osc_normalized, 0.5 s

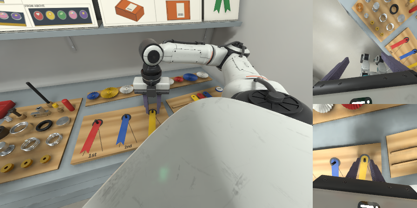R 332 -304 43, 0 0 -100, -79 -61 0, 38. L 382 198 248, 0 0 -100, 30 -95 0, 128. Base. Head -52 46. Camera 120 -63 415, 43 -55 -72, -78 -62 0

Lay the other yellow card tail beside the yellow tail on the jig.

[-0.169, -0.505, 0.172, 0.000, -0.002, 0.200, 0.44, 0.000, 0.000, 0.000, 0.000, 0.000, 0.000, -1.00, 0.000, 0.000, 0.000, 0.000, 0.000]
